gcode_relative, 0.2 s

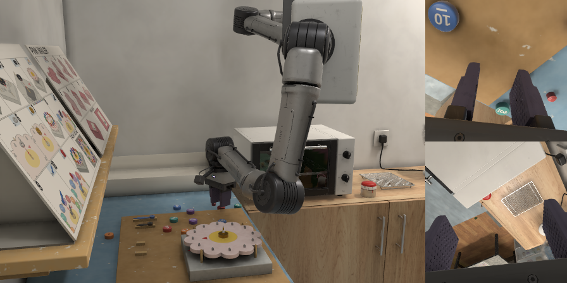R 48 -622 488, 0 0 -100, 0 -100 0, 94. L 305 63 62, 0 0 -100, 82 -58 -1, 36. Base. Camera -22 1325 542, 26 -94 -21, -96 -27 -1

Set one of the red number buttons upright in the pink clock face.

T2 G91 G1 X5.9 Y-22.7 Z-5.4 A0.0 B0.0 C19.6 S36.0
